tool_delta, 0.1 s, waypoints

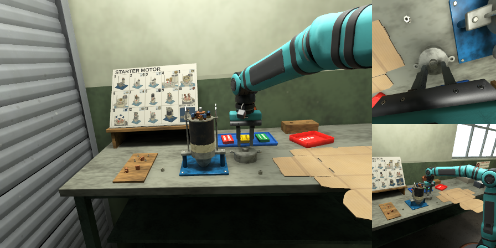R 201 319 790, 0 100 0, -99 0 16, 33. Camera 385, -2 28 96, 100 8 0

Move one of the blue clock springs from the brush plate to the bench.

R504515450500500500483
